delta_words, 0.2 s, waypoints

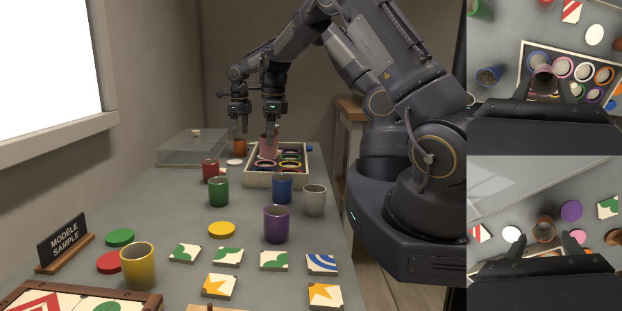R 19 272 1202, 0 100 0, 45 0 90, 74. L 101 228 932, -7 99 8, 5 -8 100, 54. Base. Camera 366, -1 29 96, 100 3 0

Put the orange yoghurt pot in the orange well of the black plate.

R away 1 tipaway 0 L left 2 down 11 away 48 tipaway 2 cw 9 tipleft 1 close 4 B500500500
